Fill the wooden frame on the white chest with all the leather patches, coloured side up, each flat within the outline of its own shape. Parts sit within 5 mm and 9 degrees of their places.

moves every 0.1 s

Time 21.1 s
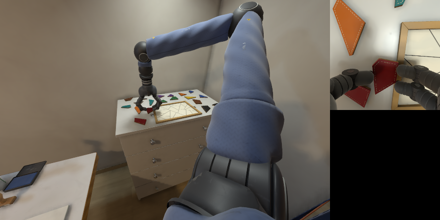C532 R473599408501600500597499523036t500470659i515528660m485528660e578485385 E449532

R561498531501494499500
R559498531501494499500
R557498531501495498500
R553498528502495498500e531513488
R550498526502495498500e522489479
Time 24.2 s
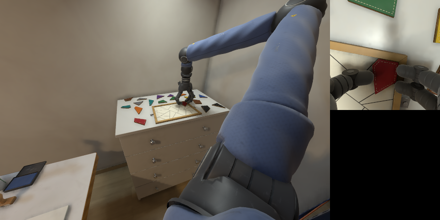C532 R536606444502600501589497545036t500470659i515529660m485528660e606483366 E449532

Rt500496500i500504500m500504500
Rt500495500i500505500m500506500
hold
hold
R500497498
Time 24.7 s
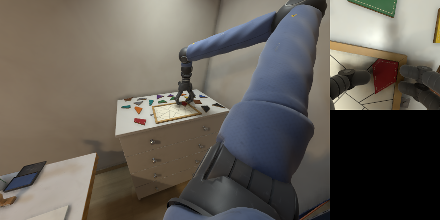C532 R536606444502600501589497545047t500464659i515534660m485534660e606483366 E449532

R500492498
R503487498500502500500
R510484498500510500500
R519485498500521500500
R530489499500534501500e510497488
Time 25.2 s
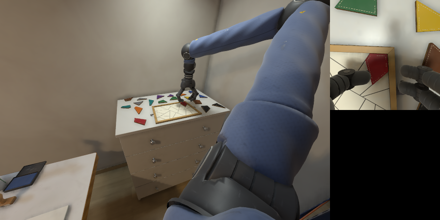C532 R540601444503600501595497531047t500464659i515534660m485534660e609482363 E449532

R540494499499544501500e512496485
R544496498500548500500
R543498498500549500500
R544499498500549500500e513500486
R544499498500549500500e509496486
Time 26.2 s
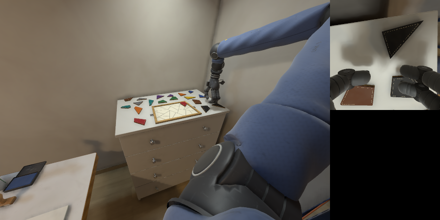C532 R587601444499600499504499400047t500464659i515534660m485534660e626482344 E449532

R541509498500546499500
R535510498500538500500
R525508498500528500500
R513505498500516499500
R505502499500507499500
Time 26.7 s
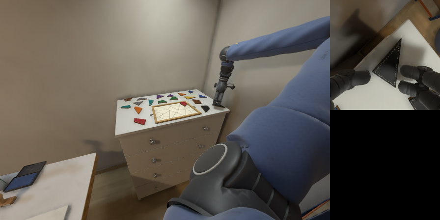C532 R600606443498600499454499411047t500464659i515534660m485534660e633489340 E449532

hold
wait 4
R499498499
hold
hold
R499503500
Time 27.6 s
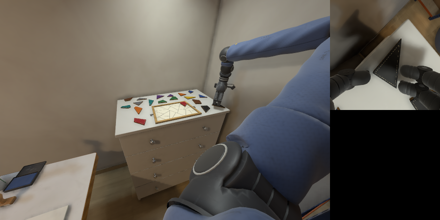C532 R601606443499600499452499412047t500464659i515534660m485534660e633489341 E449532

R499506500500500499500
R500505500
R500500499
hold
hold
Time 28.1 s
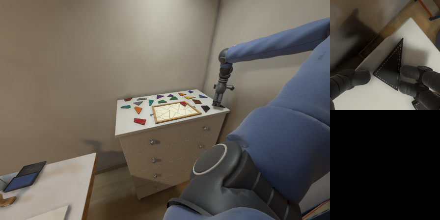C532 R600608444500600499452499412047t500464659i515534660m485534660e633490342 E449532

Rt500503500i500495500m500496500
Rt500504500
Ri500495500m500495500
Rt500505500i500496500m500495500
Rt500502499i500499499m500499499
Rt500504498i500497498m500498498
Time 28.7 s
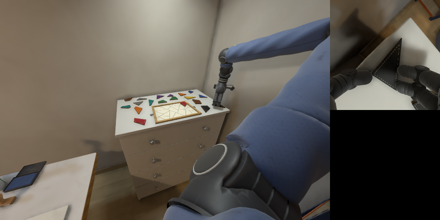C532 R601608444500600499452499412040t500467659i515530661m485530661e633490342 E449532

Rt500506497i500496498m500496498
hold
R500497499
R500492499i500495498
R498487498500501500500
R490484498500508500500e489488504
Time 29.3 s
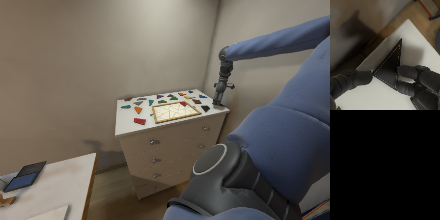C532 R600606444500600499452499412040t500468659i515530660m485531660e633489341 E449532

R480484498499516500500e487488506
R467486498499527500500e493500511
R458490497500536501500e501514514
R453494497500540501500
R453497497500540501500
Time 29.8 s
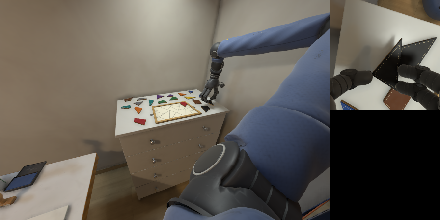C532 R581600443499600500411499454040t500468659i515530660m485531660e630489345 E449532

R454499497499539500500
R456499497499539500500
R457499497499538501500e489507520
R458498497500537501500e486501518
R457497496500537500500e487508521
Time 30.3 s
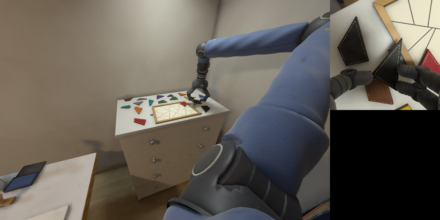C532 R557600442499600500402499522040t500468659i515530660m485531660e626494355 E449532

R456498496500538500500e490519525
R454499497500540501500e488522528
R455500497500539501500
R456500496500538500500
R459501497500536500500e480511525
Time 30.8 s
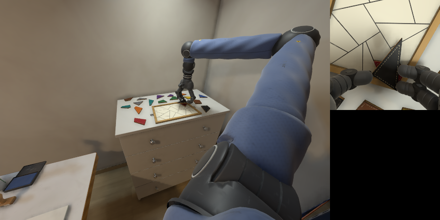C532 R534600440500600501440499580040t500468659i515530660m485531660e619503369 E449532

R464504498500531501500e478493516
R473505497500523501500e478481508
R484503497500514501500e483482503
R493502498500507501500e492491500
hold
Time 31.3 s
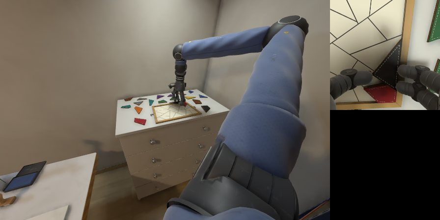C532 R524603440500600501468499595040t500468659i515530660m485531660e609496373 E449532

R500499499
hold
hold
hold
R500500499e497497501
R500502500e495492499
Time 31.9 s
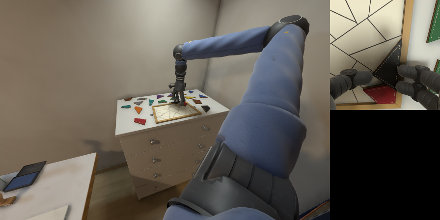C532 R524603440499600501468499595040t500468659i515530660m485531660e609495372 E449532

R500503500e494491499
R500503499e495493499
R500503499e495493499
R501502499e495492498
R501500500e494491498
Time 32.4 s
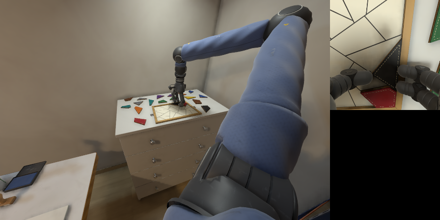C532 R524606441500600501468499595040t500468659i515530660m485531660e605489371 E449532

R501499501e495492499
Re497496500
hold
hold
hold
Rt500504498i500497499m500498499
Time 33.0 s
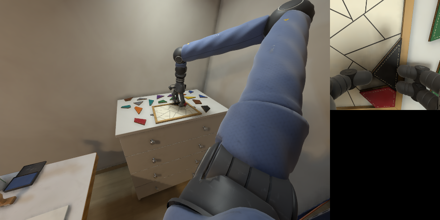C532 R524606441499600501468499595041t500467659i515530660m485530660e604486370 E449532

Rt500501500i500499500m500499500
Rt500499500i500501500m500501500
Rt500497500i500503500m500503500
Rt500496500i500504500m500504500
Rt500497500
R500496498t500499500i500502500m500502500
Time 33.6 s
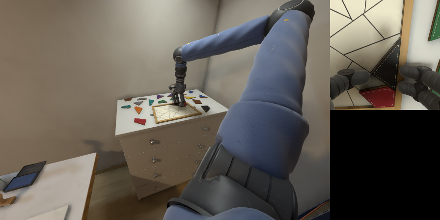C532 R524606441499600501468499595048t500463659i515533660m485533660e604486370 E449532

R500492498
R500489498
Rt500501500
hold
hold
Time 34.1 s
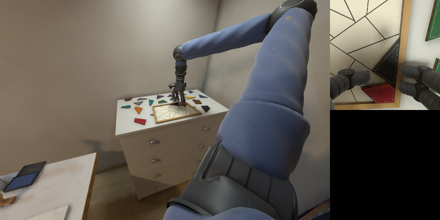C532 R524604441499600501468499595047t500464659i515534660m485534660e604485369 E449532

R500498499
R503496498500498500500t500499502i500502502m500502502
R513490495501490500500
R526486491501481500500
R541487487500470500500e519486471
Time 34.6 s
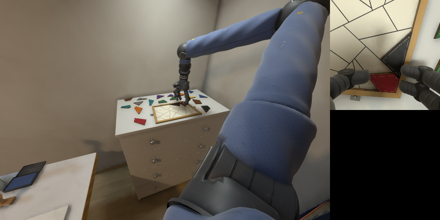C532 R532600439499600502450498586050t500463661i515536662m485536662e608482364 E449532

R551492484500462500500e520483466
R555497483500459500500e519483464
R555500483500459499500
R555505484500459499500
R554508484500459499500
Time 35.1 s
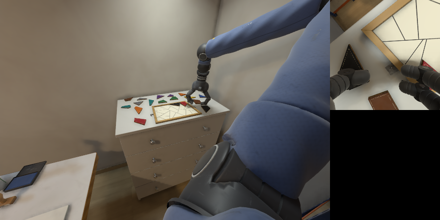C532 R560601432498600501404498529050t500463661i515536662m485536662e618473344 E449532

R549509485500463499500
R541508487500469499500e502489483
R527506491500479499500
R514504495500488499500
R505502497
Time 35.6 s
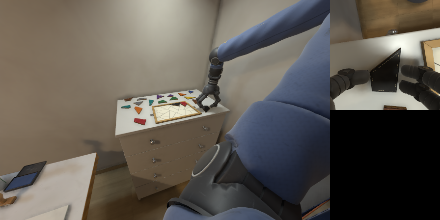C532 R576605427499600500401499487050t500463661i515536662m485536662e620468335 E449532

hold
hold
R500499499
R500503499
R500507499
hold
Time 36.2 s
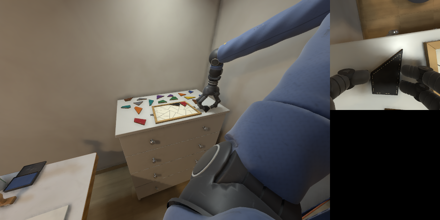C532 R576607427499600500401499487050t500463661i515536662m485536662e620469336 E449532

hold
hold
hold
R500499499t500505497i500496498m500496498
Ri500495498m500495498
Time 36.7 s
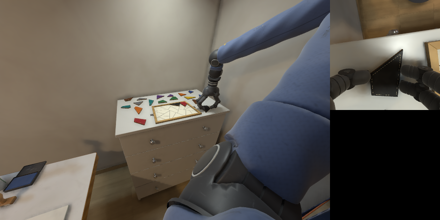C532 R576608427499600500401499487049t500464661i515535662m485535662e620469336 E449532

hold
Rt500499500i500501500m500501500
Rt500501500i500499500m500499500
Rt500503499i500498500m500498500
R500497499t500502500i500499500m500499500
R500493499t500502499
R497488499500499500500t500503499i500498499m500498499
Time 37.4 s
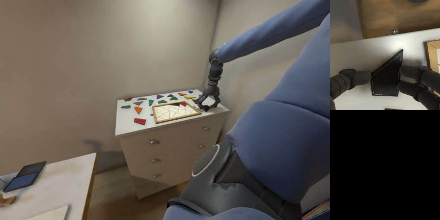C532 R576607427499600500401499487046t500465660i515534661m485534661e620469336 E449532

R487484498500493500500i500497499m500497499
R474483498500485500500
R455485499500475500500
R440490501500468500500t500504498e487506527
R432495501500464500500e485511533
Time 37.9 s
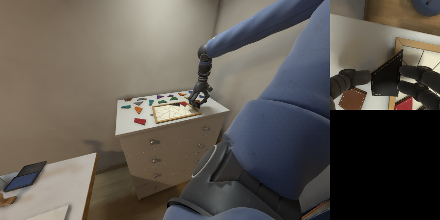C532 R555600427500600500414500449046t500465659i515534661m485534661e613466341 E449532

R432498500500462501500
R432498500500462501500
R431497499500463501500
R432498499500463501500
R432499500500463501500
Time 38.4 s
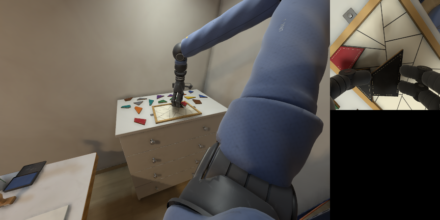C532 R523600427500600499460499408046t500465659i515534661m485534661e595464356 E449532

R432500500500463501500e466512537
R435500500500464501500e480531545
R446503499500469501500e484533541
R460506500500478501500
R476505498500487501500
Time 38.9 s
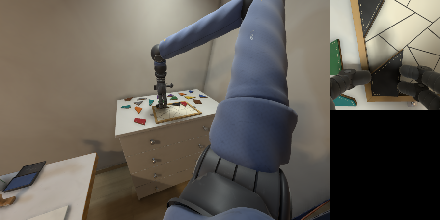C532 R491602428501600499520498402046t500465659i515534661m485534661e579471373 E449532

R487502498500493501500
hold
R500499499
hold
hold
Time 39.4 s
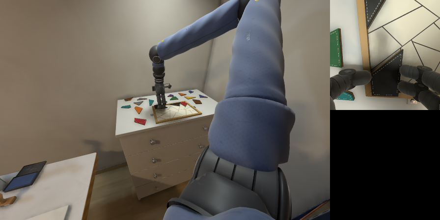C532 R489603428501600499523498403046t500465659i515534661m485534661e576471375 E449532

hold
R500500499
R501502500499501501500
R501503500
R501503499
R500503498
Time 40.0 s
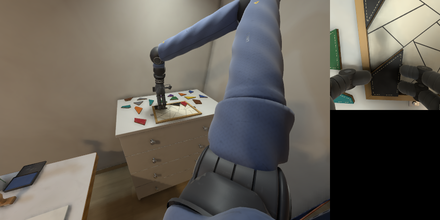C532 R490605428500600498522498403046t500465659i515534661m485534661e577473376 E449532

R500502498
R499501499
hold
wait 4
R501498498
hold
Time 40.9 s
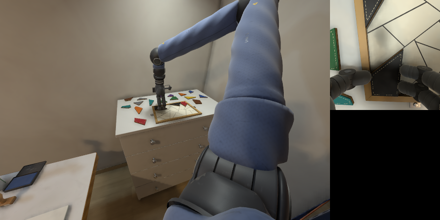C532 R490606428500600498522498403046t500465659i515534661m485534661e577473376 E449532

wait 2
Rt500502499i500498499m500498499
Rt500499500i500499500m500499500
R500494499t500499502i500502503m500502503
R500488498t500498503
R500487498
R500492498i500501501m500501501
